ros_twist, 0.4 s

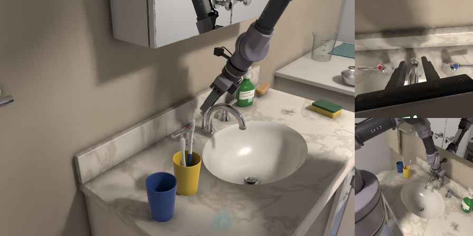R 656 11 946, 50 9 -86, 18 -98 1, 39. Camera 58 836 1447, 59 -66 -48, -75 -67 0

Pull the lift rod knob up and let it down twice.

twist: {linear: {x: 0.009, y: 0.002, z: -0.014}, angular: {x: 0.00, y: 0.00, z: 0.00}}
gripper: {position: 0.036}
